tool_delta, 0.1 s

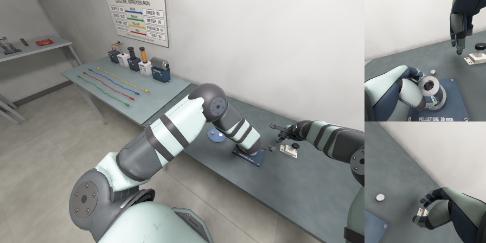R 482 508 336, -2 100 3, 70 -1 71, 31, tips 13 17 105, 20 61 105, 5 61 105, -8 34 56. L 354 550 318, 50 86 -8, -16 0 -99, 43, tips 13 -12 105, 18 -67 105, 3 -67 106, -11 -59 102. Camera 610, 0 75 66, 100 0 0

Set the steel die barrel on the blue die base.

R500500500500500500501t500500500i500500500m500500500r500500500 L499501500500500500499t499500500i500499500m500499500r500499500
